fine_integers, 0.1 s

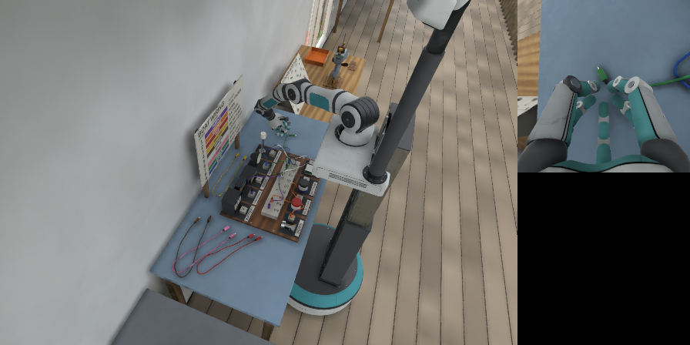R 448 -428 849, -57 -31 -76, 67 37 -65, 27, tips 0 -22 147, 21 -6 146, 13 17 147, -12 17 146, -21 -7 146. Base. Camera 84 1070 2196, 22 -62 -76, -93 -38 4
44824,-42822,84899,-13560,-22867,8366,2676,0,-2177,14657,2066,-631,14626,1290,1722,14673,-1222,1690,14635,-2062,-670,14640,0,0,0

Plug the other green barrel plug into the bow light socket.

43984,-43179,84681,-13552,-22870,8349,3006,0,-2377,14657,2266,-731,14626,1390,1922,14673,-1423,1890,14635,-2262,-770,14640,4,3,0
